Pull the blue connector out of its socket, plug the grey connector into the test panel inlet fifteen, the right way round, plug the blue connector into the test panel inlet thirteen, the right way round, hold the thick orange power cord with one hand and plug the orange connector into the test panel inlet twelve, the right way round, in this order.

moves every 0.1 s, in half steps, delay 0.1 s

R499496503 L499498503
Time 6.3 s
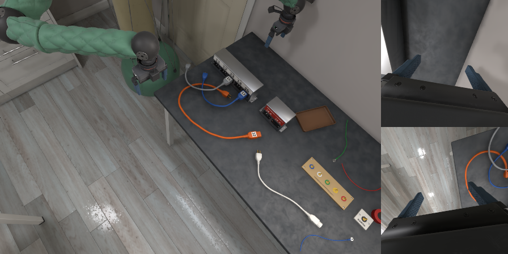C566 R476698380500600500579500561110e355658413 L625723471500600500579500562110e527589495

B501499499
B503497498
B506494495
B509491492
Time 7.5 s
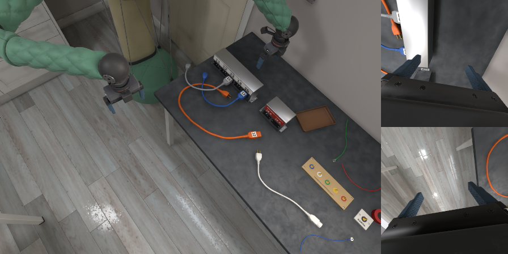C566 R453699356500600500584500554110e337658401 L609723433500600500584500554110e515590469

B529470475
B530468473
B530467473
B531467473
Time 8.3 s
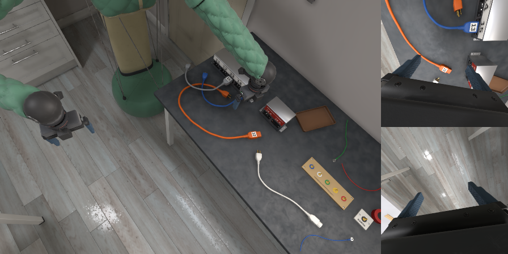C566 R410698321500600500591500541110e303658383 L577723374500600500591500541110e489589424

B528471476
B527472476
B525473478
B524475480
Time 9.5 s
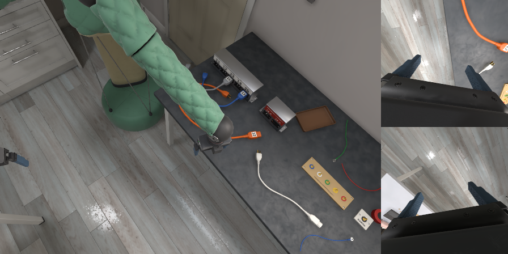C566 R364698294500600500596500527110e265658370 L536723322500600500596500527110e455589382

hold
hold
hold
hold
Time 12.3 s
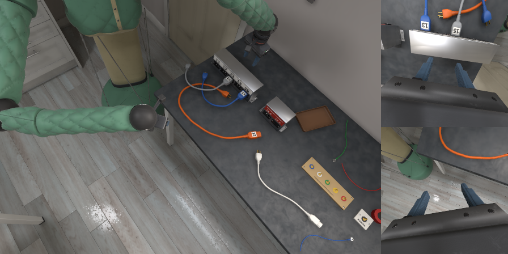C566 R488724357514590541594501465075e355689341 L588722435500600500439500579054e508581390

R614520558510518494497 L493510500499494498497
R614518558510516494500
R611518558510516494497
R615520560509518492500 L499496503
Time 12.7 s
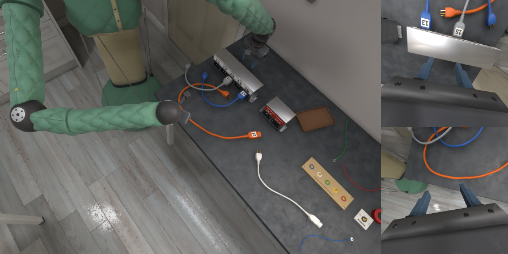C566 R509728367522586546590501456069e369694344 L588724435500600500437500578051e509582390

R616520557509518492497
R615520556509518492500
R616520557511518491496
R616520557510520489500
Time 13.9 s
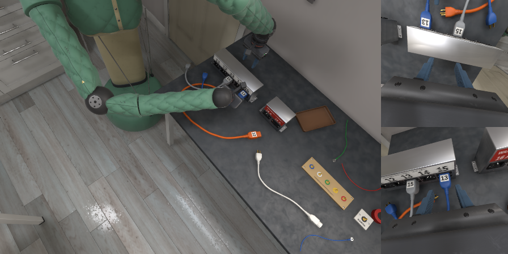C566 R578746401555569548565501424052e421713371 L588724435500600500437500578051e508581389

R503504505501504497500
R497498499499502498500
hold
hold
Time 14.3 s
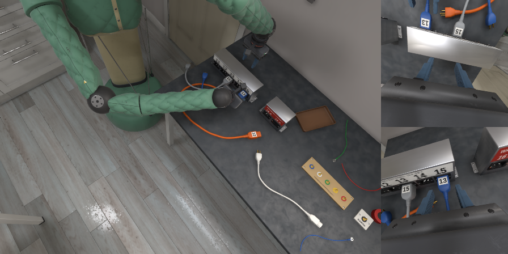C566 R580748403558567547563500422052e422716374 L588724435500600500437500578051e508581389

hold
hold
R496494500 L496494500
R493492500 L494492501
R494492501
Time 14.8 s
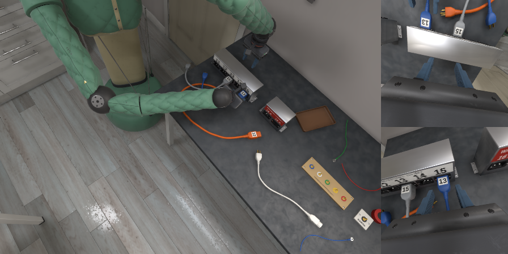C566 R580748402558567547563500422052e421716374 L588724435500600500437500578051e508581389

hold
hold
R499498503
R509506511
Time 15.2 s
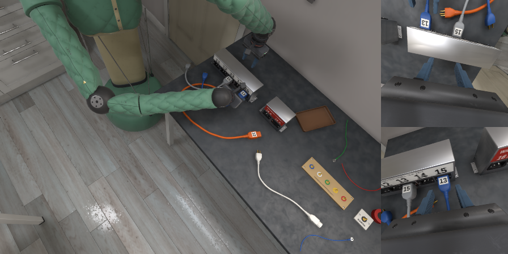C566 R580747403558567547563500422052e422716374 L587723435500600500437500578051e508581389

R519516519
R525524525
R524526523
R520520521
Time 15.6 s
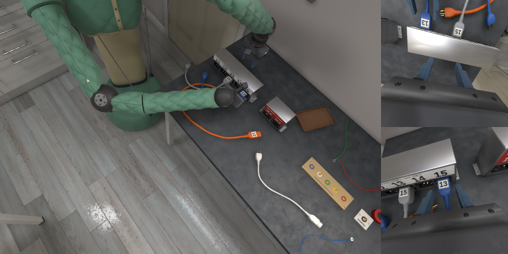C566 R584752406557567547563500422052e426717378 L588723435500600500437500578051e508581389

R511514514
R504506507
hold
hold
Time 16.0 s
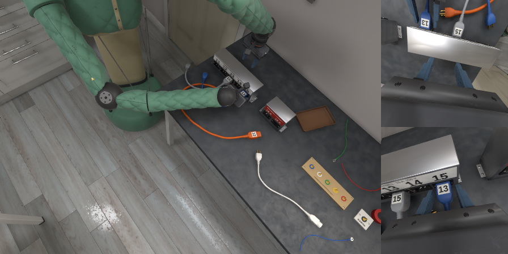C566 R587755408558567547563500422052e428717380 L588723435500600500437500578051e508581389

R497496502500500500460
R499496503500500500460
R499496503500500500460
R498496501500500500460
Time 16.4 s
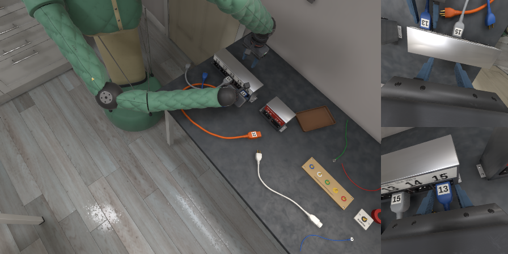C566 R587755408557567547563500422039e428717380 L587723435500600500437500578051e508581389

R496496500500500500466
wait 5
R485496491
R471496480
R454496468e470510486
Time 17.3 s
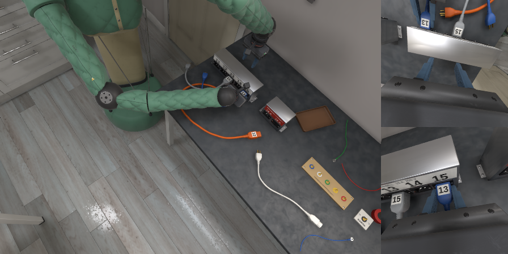C566 R587755409558566547563500422033e428718380 L588724436500600500437500578051e508581389

R439494451e459508476 L490496499
R424494432e449504468 L470500493
R432490425498498501500e458500470 L446508484
R452490412 L429522481
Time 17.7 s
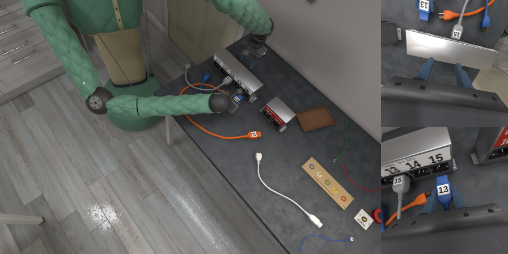C566 R575754398558567547563500422033e418719375 L584724434500600500437500578051e505581389

R473488399 L425536481e459524476
R482486388 L434558485e479538473
R484484387 L453576489e504556472
R485486404 L475574497e518564472
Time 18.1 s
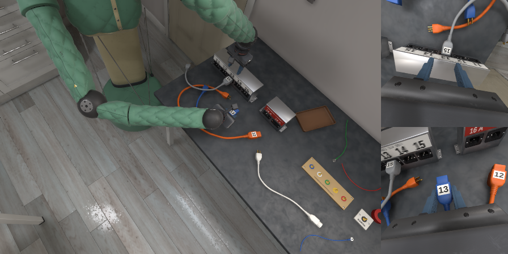C566 R570752377557567547563500423033e413717369 L570734430500600500437500578051e498583385

R487488433 L490554499e521552480
R490490466 L494526501500500500500
hold
hold
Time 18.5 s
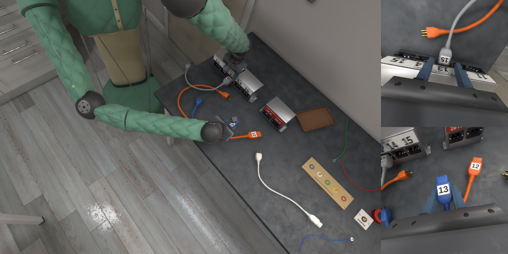C566 R568751364557567547563501423033e413713367 L568744429500600500437500578051e502592382

L499496503
hold
hold
R498498501
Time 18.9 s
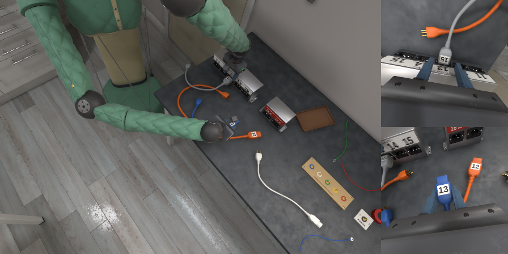C566 R568751364557567547563500423033e413713367 L568744429500600500437500578051e502592382

R498498501 L498498501
hold
hold
hold
L497516502e489546479
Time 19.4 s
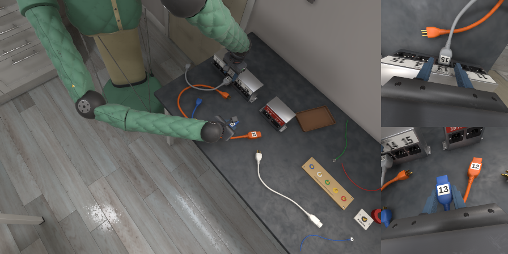C566 R568751364557567547563500423033e413713367 L568744429500600500437500578051e502593382

L497534502e479578463
R498496501 L497546502e490584466
L498544501
L497538502
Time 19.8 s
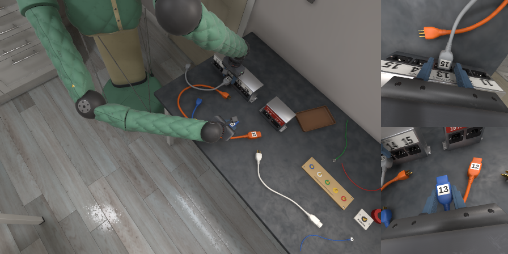C566 R568751364557567547563500423033e413713367 L568751429500600500437500578051e500603377

L498524504
L497510502
hold
hold
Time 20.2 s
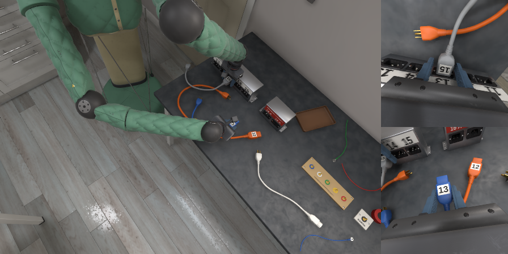C566 R568751364557567547563500423033e413713367 L568756429500600500437500578051e501609376

L497496502500500500460
L498496501500500500460
L499496503500500500460
L499496503500500500460
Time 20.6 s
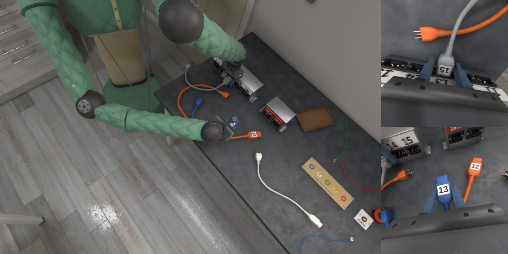C566 R568751364557567547563500423033e413713367 L568756429500600500437500578037e501609376

L498498501500500500467
hold
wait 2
L486496492
L474496481
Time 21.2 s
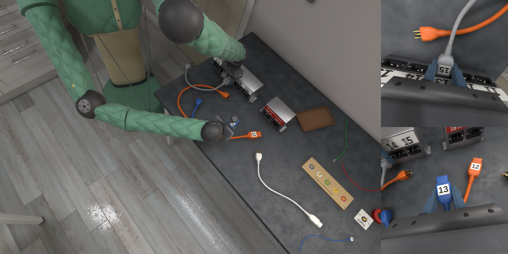C566 R568751364557567547563500423033e413713367 L568756429500600500437500578033e501609376

L457496468
L446496456
L464496450
L500496451e496498500
